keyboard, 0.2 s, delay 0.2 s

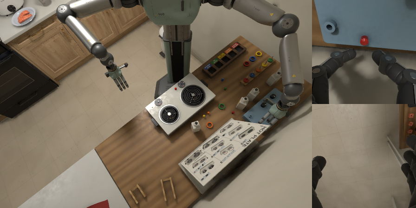R -384 1021 632, 0 100 0, 52 0 -86, 115, tips 0 -67 145, 23 66 147, 0 66 147, -23 66 147. L 552 1111 350, 4 99 -12, 79 4 61, 22, tips 0 21 145, 23 -97 132, 0 -19 146, -23 -91 139. Base. Camera 1204, -12 91 40, 99 13 0

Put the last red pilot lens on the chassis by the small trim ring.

L> a1 x1
